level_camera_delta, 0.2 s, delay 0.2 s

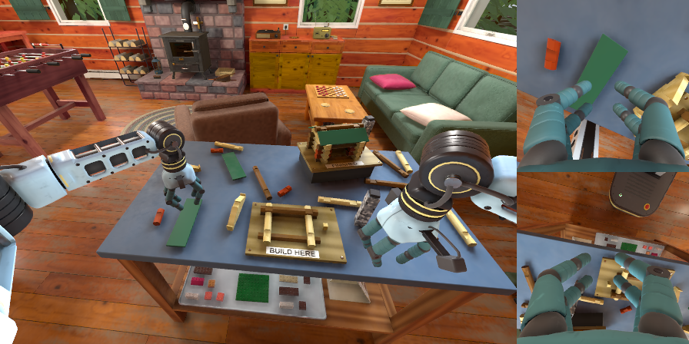R 249 384 208, 1 100 1, -99 1 -11, 32, tips 19 -24 131, 19 24 131, -19 24 131, -19 -24 131. L -220 479 428, 1 100 0, 89 0 45, 30, tips 19 23 131, 19 -23 131, -19 -23 131, -19 23 131. Base. Head 13 40. Camera 573, 0 65 76, 100 0 0

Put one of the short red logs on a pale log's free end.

R500499500500500500499t500500500i500500500m500500500r500499500 L405512496500536500501t500500500i500501500m500500500r500499500
